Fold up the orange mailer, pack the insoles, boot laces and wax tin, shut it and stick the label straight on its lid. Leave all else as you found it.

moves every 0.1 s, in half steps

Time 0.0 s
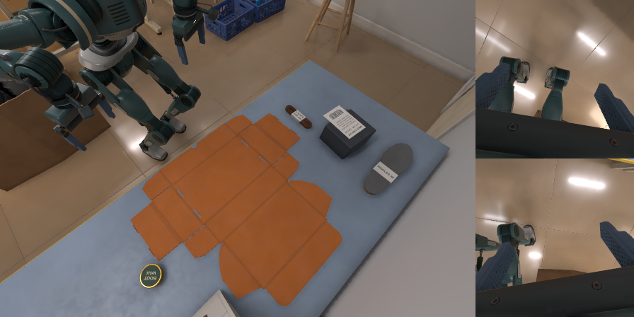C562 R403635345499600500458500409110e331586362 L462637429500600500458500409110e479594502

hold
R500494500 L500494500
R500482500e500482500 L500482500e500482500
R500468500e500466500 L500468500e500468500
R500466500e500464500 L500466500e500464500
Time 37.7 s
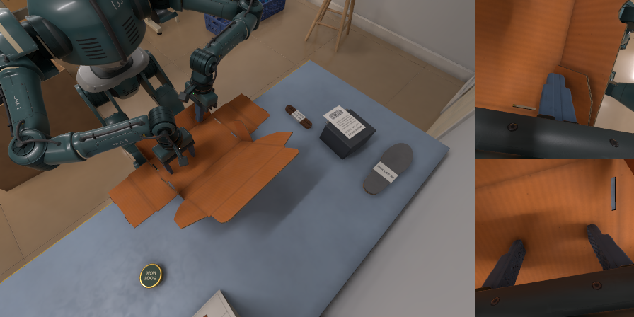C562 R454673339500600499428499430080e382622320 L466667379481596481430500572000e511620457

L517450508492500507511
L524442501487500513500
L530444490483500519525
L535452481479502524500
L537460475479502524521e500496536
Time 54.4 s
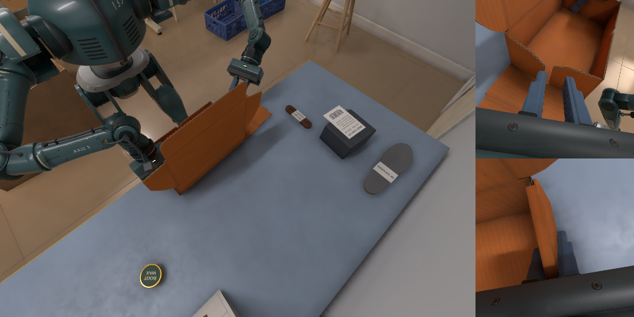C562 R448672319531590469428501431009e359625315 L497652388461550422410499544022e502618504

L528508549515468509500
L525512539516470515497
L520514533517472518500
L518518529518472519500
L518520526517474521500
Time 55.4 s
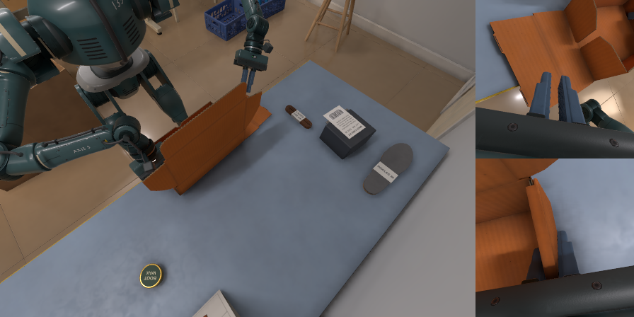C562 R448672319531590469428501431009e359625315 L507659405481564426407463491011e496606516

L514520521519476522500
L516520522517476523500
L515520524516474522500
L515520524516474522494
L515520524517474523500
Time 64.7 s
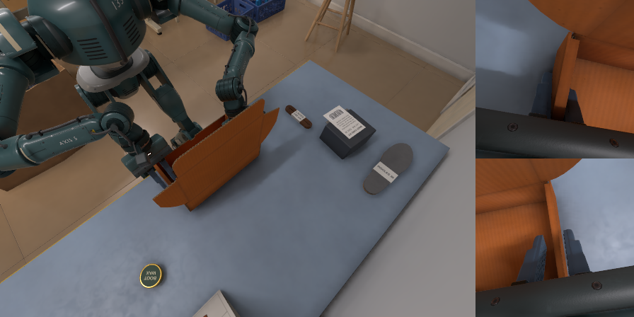C562 R452651313535588467430501429021e362615313 L511671353530589466426500433009e506629446

R480462480496470489492
R483474469496466489500
R484478468494464488496
R487478467494464488500
R484480468494464488497
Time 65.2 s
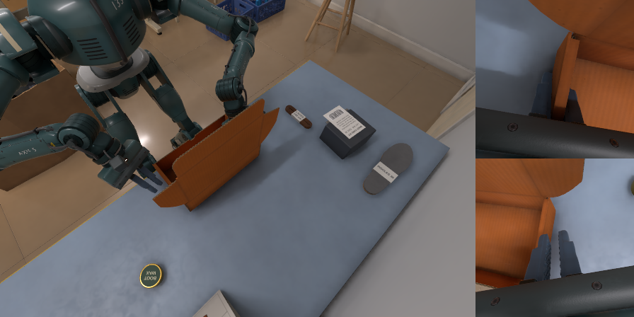C562 R448644305553582478457503410008e347614312 L511671353530589466426500433009e506629446

R484480468494464488500
R483478469494464488500
R485478471494466488500
R486480469494466488492
R490482467495464486500
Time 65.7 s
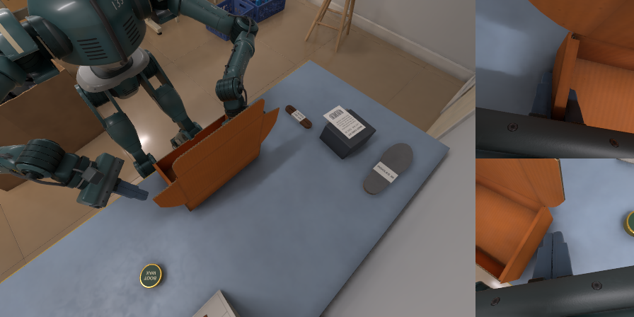C562 R443638297567574494489502401000e335614314 L511671353530589466426500433009e506629446

R496482466497464488500
R506482466498466486500
R518482466499466484500
R528484464501466486500
R535486461502466484500
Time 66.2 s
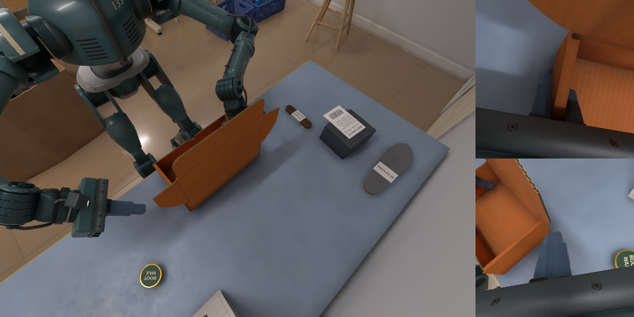C562 R447633288575564518521502402000e341617313 L511671353530589466426500433009e506629446

R539486462502466484500
R540488468502468484500
R549500489503474487500
R553512510503482490500
R542522534
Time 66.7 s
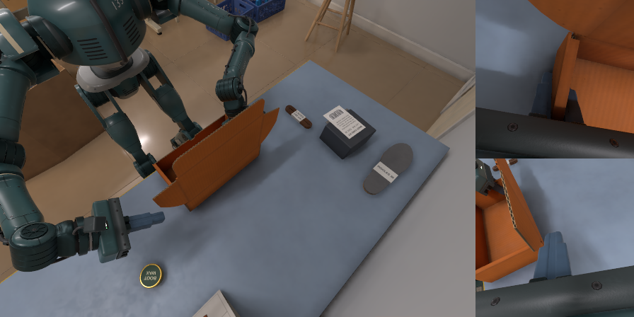C562 R460633285576553538545501410000e363618314 L511671353530589466426500433009e506629446

R521522549498502499500e474520500
R490514555498514499500e422520496
R471504558500524500500
R472500556500532500500
R488498551500534500500
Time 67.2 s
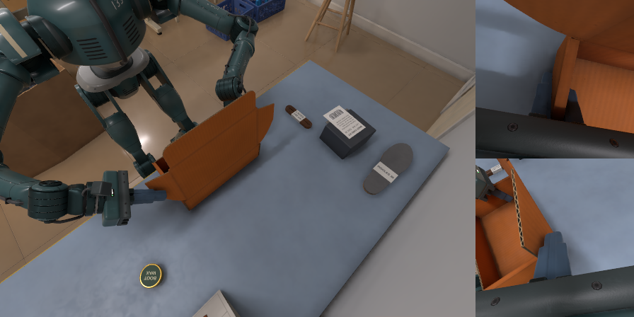C562 R457636299581554521526499403000e346622314 L511671353530589465425500434009e506629446

R506498548500536503500
R519500545502536504500
R528500542502534504500
R535500537500534503500
R544498529500536503500
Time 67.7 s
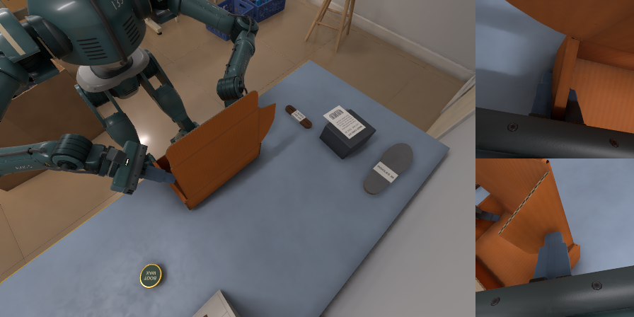C562 R462636308582557493491499400000e342618313 L511671353529589465425499434009e506629446

R548498519502536501500
R555498510502536501500
R559500495500534500500
R557500478500528500500
R553500467500520500500e562496508
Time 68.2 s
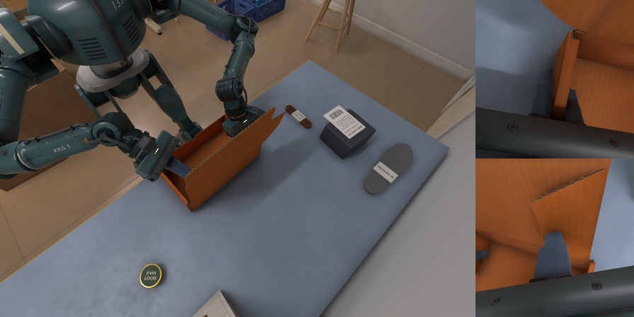C562 R476636307576557470463500407000e360620314 L512671353531589467427500432009e506629445

R548500464500516500500e552492507
R544498466500512500500
R527498478
R510498490498502499500
hold
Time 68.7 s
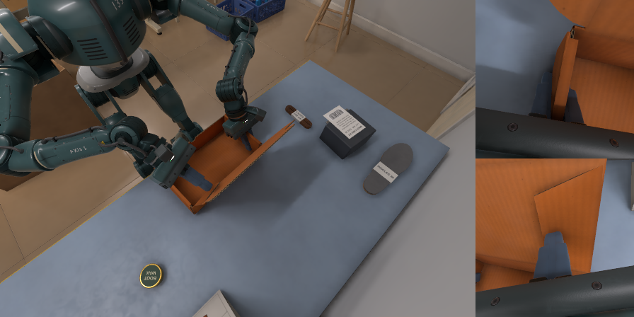C562 R484636302574558464456500410000e370619315 L512671352530590468428499430009e506629445

hold
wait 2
R497498500
R477498517499498502500
R453498535500496503500
R439500546502496504500
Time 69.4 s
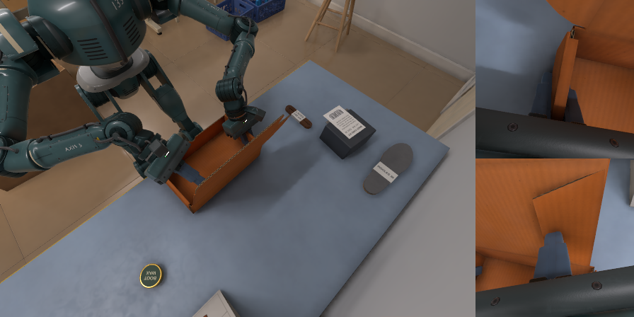C562 R479635305573558465457500410000e366619314 L511671353531589467427500432009e506629445

R438502548504494505500
R437502532504492508500
R437504512504490511500
R447502497504488511500e451484495
R459502488504490511500e458482496
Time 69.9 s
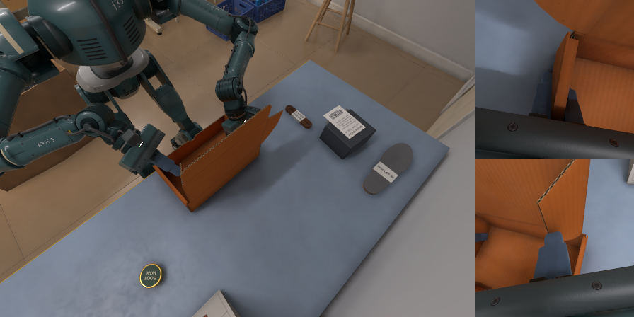C562 R464636312572563471463500407000e352617313 L511671353530589467426500433009e506629445

R465502486503492510500e467482497
R466502489503492510500e473488499
R461500508505496514500
R458502526507498518500
R473500522
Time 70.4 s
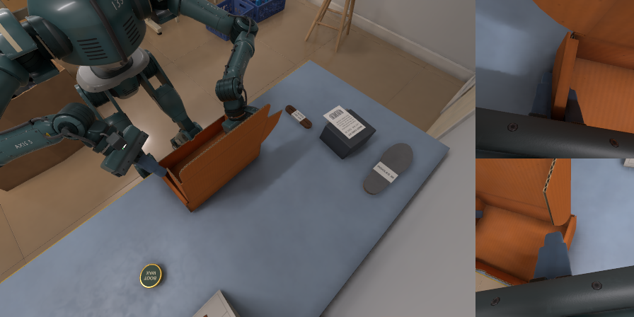C562 R453636312565573479469500405000e346614312 L511671353530589466426500433009e506629445

R491500508501500506500
hold
hold
hold
hold
R498500499
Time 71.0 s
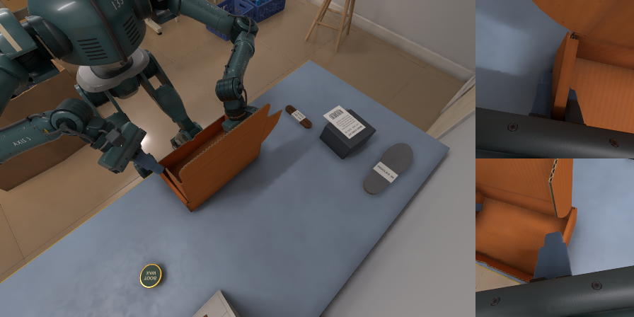C562 R452636313563574479469500405000e346613312 L511671353530589467426500433009e506629445

hold
hold
R499500502
hold
R500500500
R499504502504506505510 L500500500498500499510
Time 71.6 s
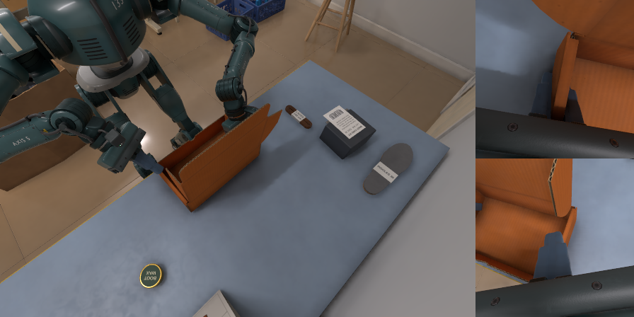C562 R452636313563574479469500405000e345613312 L511671353530589467426500433009e506629445

R496510505509514515508 L498498499498500499506
R494516508513520523512 L496494502500500500516
R493518510513520525500 L493490502
R491516511513522525509 L487466510
R491516511513522525500 L479438521
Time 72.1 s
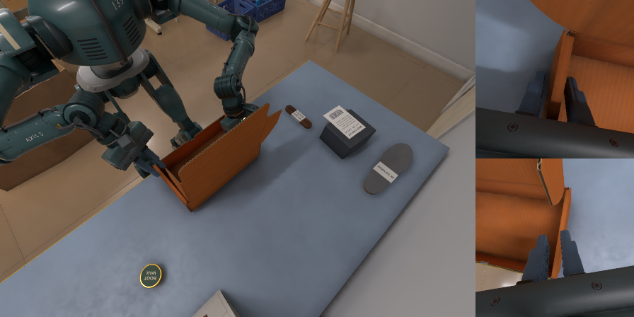C562 R450639315545587479453502412018e355611312 L509668354530589466426500433026e506628446

R491516511513522525505 L477420530498502499500e515464519
R491518511515522527500 L480416533497506500500
R491520511516520525504 L495428529494516498494
R491524511516520525500 L514452521490528497500
R490528513516520525500 L528470516490534497491
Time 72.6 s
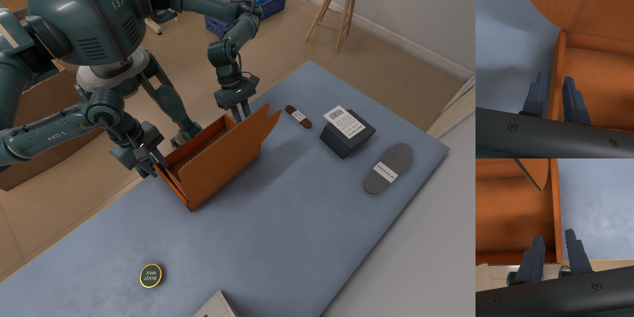C562 R447645319519597486436501423027e366610313 L507649361527587458418498442020e510621455

R490532513519518525500 L532478514488536496500
R490544510520516520500e521510506 L530480513488536496495
R491556508517514518500 L530480513488536496500
R494564508511510511500 L531478512488536496497
R496568505 L532478514487536497500
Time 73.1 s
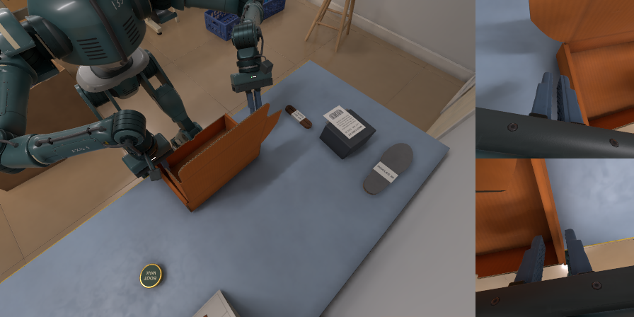C562 R445657321501600500426500433027e371614315 L516643365514580442404497472008e511619469

R500552500500500500486 L531480516487536497500
R500524500 L530480513488536496500
R500506500500500500476 L531480509486536495492
L529480505487536497500
L530482498486536499500
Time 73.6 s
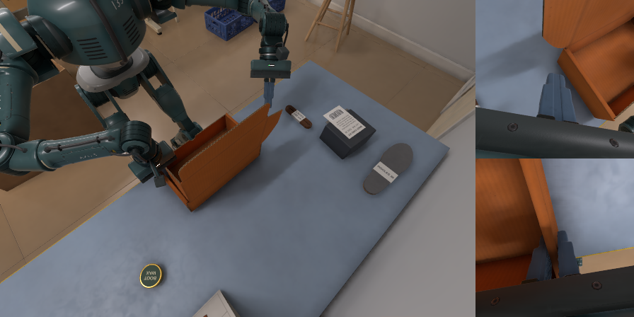C562 R445664321500600500426500433009e371617315 L524637368495572431400498506000e511619476

L531482486484536501500
L532484474483534502500
L534484466485534503500
L535484461485534503500
L534484458484534505500
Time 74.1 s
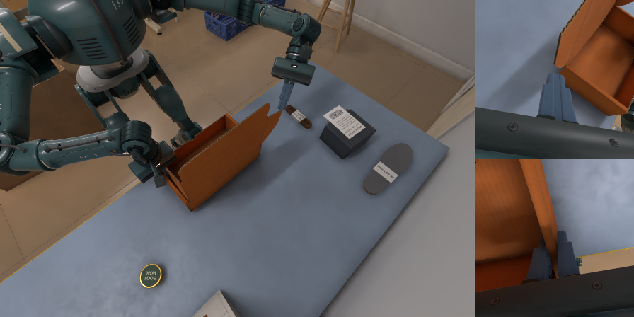C562 R445664321500600500426500433009e371617315 L533632361469561427407498537000e511621462

L520492455484530505500
L496506446488522503500
L473518454493512502500
L455524470497502500500
L448520498500492500500e505532556
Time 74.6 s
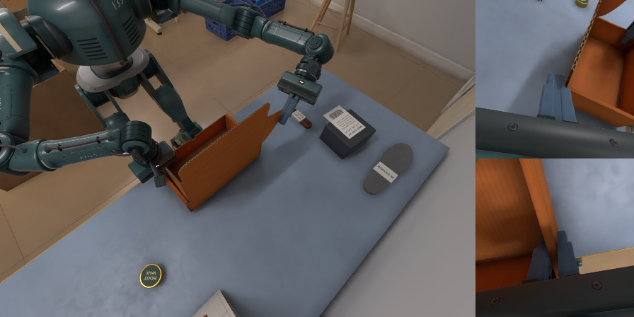C562 R445664321500600500426500433009e371617315 L529634349455553428415500553000e508622446

L448508525501482498500e509530593
R503500502 L443506532501474498500
L444504520503466500500
L445504506504464501500
L449506491504464501500
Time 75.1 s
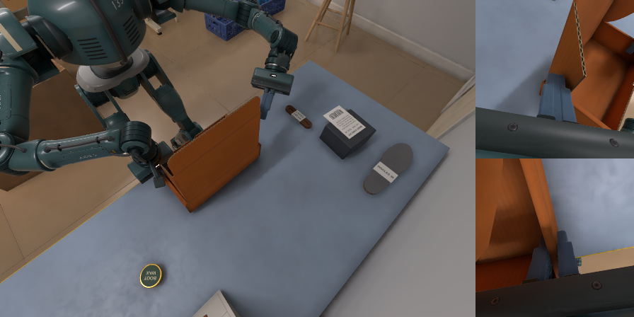C562 R445664321499600500426499433009e371617315 L517635355476554419404500529000e510626469

L461504482504464501500
L465502473506464499500
L470500467506462499500
L473500459503462500500
L484500452500462500500
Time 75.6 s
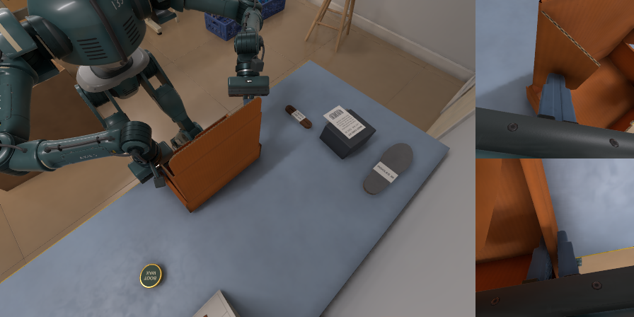C562 R445664321500600500426500433009e371617315 L508635348504557418400500495000e510625465

L494500445499464502500
L508498440500468500500
L521500443500476500500
L530500448500482500500
L534500453500484500500
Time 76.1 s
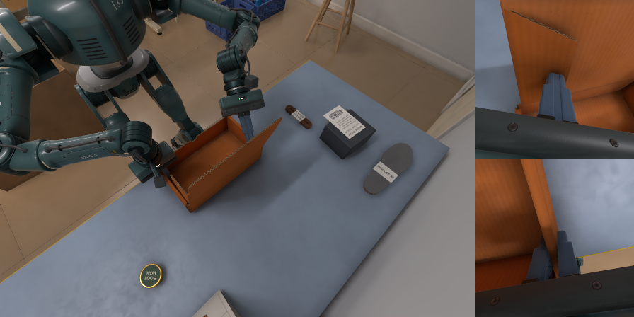C562 R445664321500600500425500434009e371617315 L510635333524557422405499470000e508626448

L528500461498488499500e492490461
L516498479
hold
hold
hold
hold
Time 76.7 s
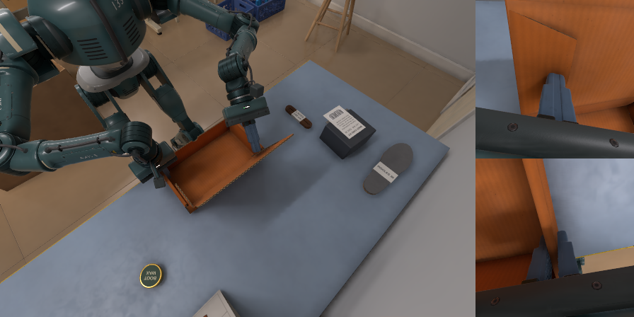C562 R445664321500600501424501435009e371617315 L513635328528557423406499465000e506625443

L499498504500500500500
L485498526503502500500
L468498548504504501500
L460500562504504501500
L459502567506506502500
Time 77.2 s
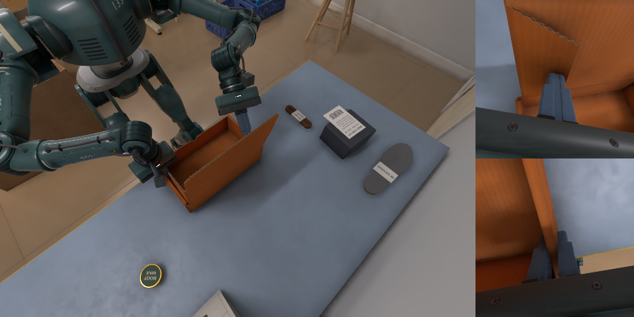C562 R445664321500600500425500433009e371617315 L507635338527559424406500467000e508625449

L474502566508508503500
L491502564509512505500
L507504553510512503500
L514502541510510503500
L516502532510508503500
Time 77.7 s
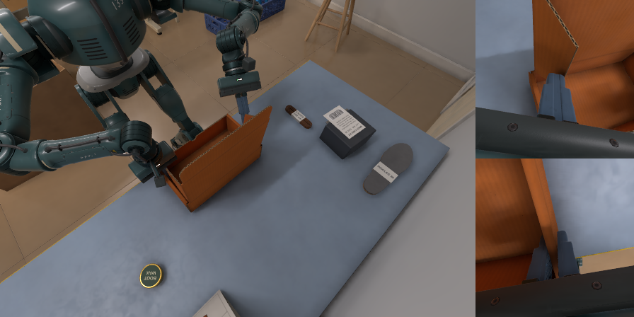C562 R445664321500600500426500433009e371617315 L507635352518566427403500475000e511623462

L513500533510508503500
L495500539515506504500
L477500543518502503500
L480500530513500503500
hold
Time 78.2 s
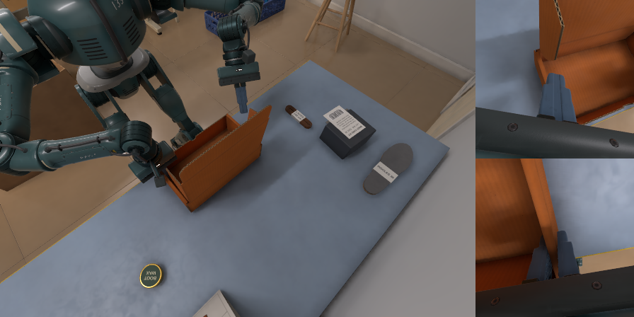C562 R445664321500600500426500433009e371617315 L505635361514574435402500479000e511620466

hold
hold
R500500500500500500510 L523506523510506497512
R500498500500500500517 L547510547521512496527e502480530
R500496500 L562512560528518494500e503476532
R500488500 L564514564530520493533e502476527
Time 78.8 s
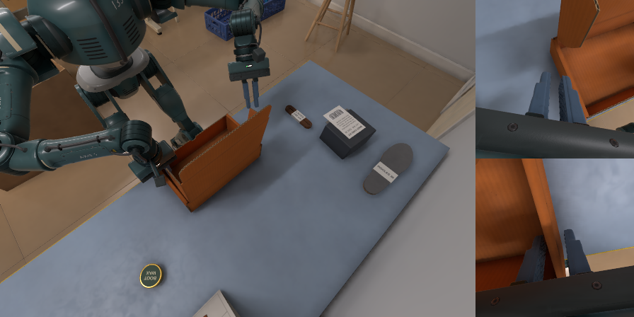C562 R445664321500600500426500433026e371617315 L513637369512582443401506487017e512617471

R500464500 L564516567532520494500
R498438499500500500495 L566514568531520496530
R488430499499490494500 L566514568531522496500
R476436499497478488491 L567514567531522499526
R466454499496468482500 L566512566531524499500
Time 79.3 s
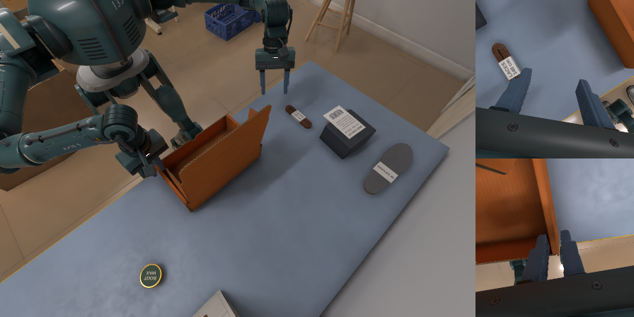C562 R443649321505600499432503427016e367611314 L531641387506594467401510509062e512613475

R463470499496464479505 L567514567531524499520
R457476500494458478500e419498491 L571514572532526502500
R453474499491454475509e408496495 L572516573533526503500
R451472498487452475500e406496501 L567512567529524502500
R450472497485452473500 L554510554523520503500
